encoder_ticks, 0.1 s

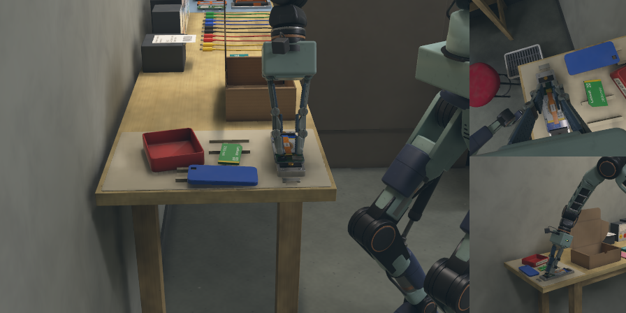R joints -24 41 -42 107 68 54 63, 564 41 44, 21 36 -91, 87 -50 1, 22. Torso joints 291. Camera 1170 873 524, -45 -77 -44, -86 51 -1
1770,2515,1576,3261,2822,2660,2764,22,291

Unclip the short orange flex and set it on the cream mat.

1772,2519,1578,3260,2825,2657,2762,22,291
